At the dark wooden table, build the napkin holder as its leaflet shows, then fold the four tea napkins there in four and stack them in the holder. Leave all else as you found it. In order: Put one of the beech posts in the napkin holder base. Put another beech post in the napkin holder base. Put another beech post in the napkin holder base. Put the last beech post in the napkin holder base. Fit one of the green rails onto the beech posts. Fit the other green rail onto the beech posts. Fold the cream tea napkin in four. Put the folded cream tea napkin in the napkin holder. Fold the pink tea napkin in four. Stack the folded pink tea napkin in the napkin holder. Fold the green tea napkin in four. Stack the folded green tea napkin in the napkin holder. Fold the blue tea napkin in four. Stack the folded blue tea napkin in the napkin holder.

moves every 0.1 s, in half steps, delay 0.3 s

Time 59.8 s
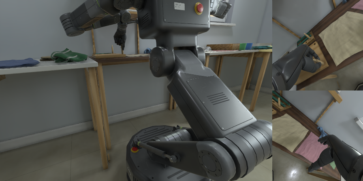C519 R566466529500600500458500591096t515488623i521606624m504606625r487607622l472604602e651442504 L479501499500600501540501408000t514463623i516442625m506455562r490457556l478458551e422470437

L496514495t504475489i505527487
L496512495t503478491i504523490
L496508495t503481493i503520492
L497504496t502483494i502518493
L497502496t503485495i503517494
L496500498t503485495i503516494
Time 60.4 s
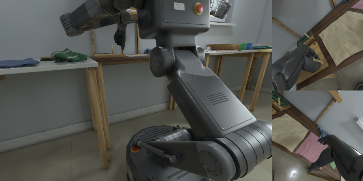C519 R566466529500600500458500591096t515488623i521606624m504606625r487607622l472604602e651443504 L479501498500600501540501408000t514463623i517442625m506455562r490457556l478458551e422470437

L496496498t503486496i503515495
L497492496t502486496i502514495
L497490496t502486496
Li501513495
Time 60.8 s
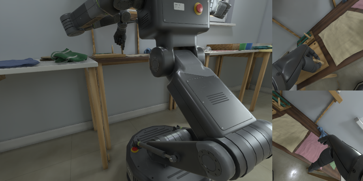C519 R566466529500600500458500591096t515488623i521606624m504606625r487607622l472604602e651443504 L479501498500600500540500408001t514464624i516442625m506455562r490457556l478458551e422470438

Lt502486495
hold
hold
Lt502487496
